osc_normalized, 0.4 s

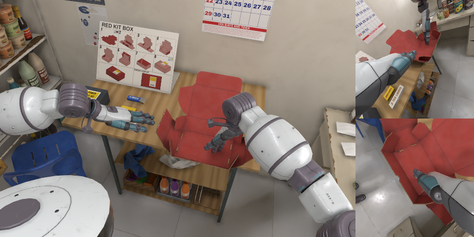R 666 -284 896, -54 -29 -79, 70 35 -62, 34, tips 72 128 92, 37 174 124, 6 190 126. L 625 110 958, 0 0 -100, -74 67 -1, 35, tips 72 -128 92, 37 -177 119, 6 -189 126. Base. Camera 75 -253 1720, 67 18 -72, 28 -96 2

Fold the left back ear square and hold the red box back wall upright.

[0.000, 0.000, 0.000, 0.000, 0.000, 0.000, 0.50, 0.000, 0.000, 0.000, 0.000, 0.000, 0.000, 0.000, 0.000, 0.000, 0.002, -0.002, 0.001, 0.000, 0.000, 0.000, 0.31, 0.106, 0.069, 0.025, -0.006, 0.016, 0.017, 0.000, 0.007, 0.007, 0.000, 0.000, 0.000]
